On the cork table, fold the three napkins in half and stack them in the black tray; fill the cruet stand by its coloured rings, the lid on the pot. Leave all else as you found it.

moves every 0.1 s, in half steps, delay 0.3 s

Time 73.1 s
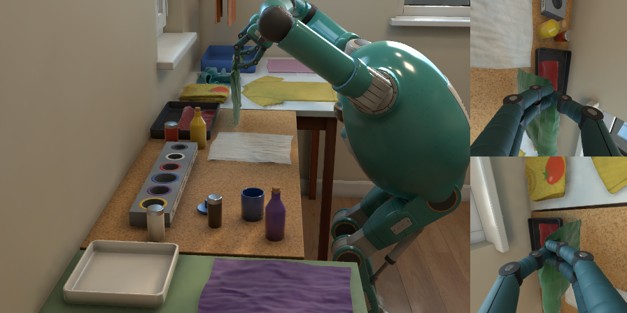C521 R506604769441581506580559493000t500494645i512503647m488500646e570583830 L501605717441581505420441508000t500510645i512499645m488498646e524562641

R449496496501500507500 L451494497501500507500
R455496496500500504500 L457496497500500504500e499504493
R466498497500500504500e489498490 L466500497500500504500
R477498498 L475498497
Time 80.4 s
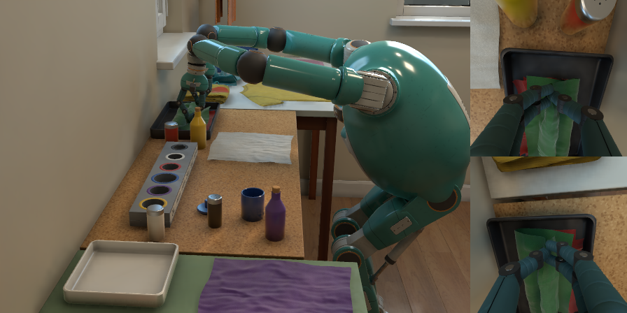C521 R467648768487599501599513492000t500495645i512503647m488500646e539602804 L462649716488599502401488509000t500510645i512499645m488498646e511593653

hold
L500502500498500499500
hold
hold
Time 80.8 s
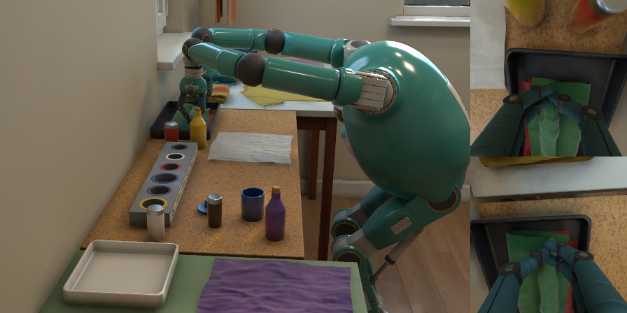C521 R468651768496600501600504492000t500495645i512503647m488500646e537603800 L464652716496600501400496509000t500510645i512500645m488498646e510595656

hold
R502504501498500499500 L500502500501500498500
R504506502499500497500 L500504500
R504508500500500496500 L500508500499500497500
R505510498500500496500 L501510498500500496500
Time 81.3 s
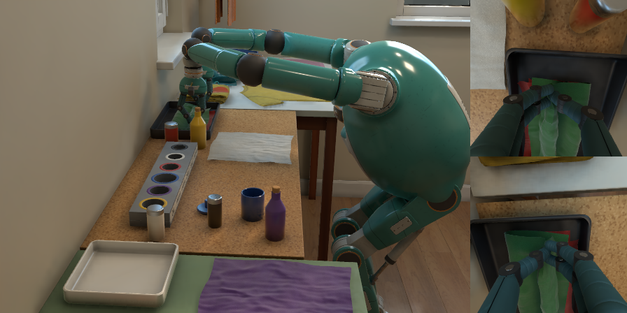C521 R468651768496600501600504492000t500495645i512503647m488500646e537603800 L464652716496600500400496509000t500510645i512500645m488498646e510595656

R504510500499502497500 L501508498500500496500
R504506500499502497500 L501506498
hold
hold
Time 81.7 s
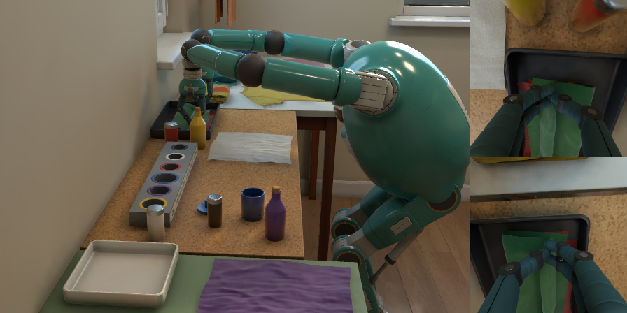C521 R469652768499600500600501492000t500495645i512503647m488500646e537604799 L464653716499600500400499509000t500510645i512500645m488498646e510596657

hold
hold
Rt500511494i500491495m500495497 Lt500491496i500504498m500507496
Rt500500498i500502498m500506500 Lt500500498i500494500m500496498
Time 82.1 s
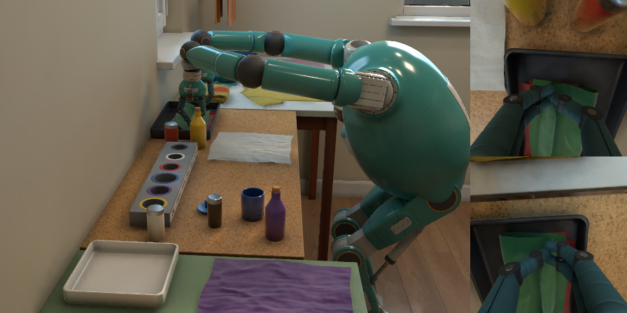C521 R470653768500600500600500491000t500495645i512503647m488500646e537604800 L464654716500600500400500509000t500510645i512500645m488498646e510597657

Rt500487500i500515500m500518501 Lt500510500i500483501m500484500
Rt500482501i500519500m500515501 Lt500513501i500480502m500481501
R500502500t500482501i500518500m500517501 Lt500512502i500483502m500483502
Rt500491500i500509500 Lt500506501i500491501m500491501
Rt500498500i500503500 Lm500497500
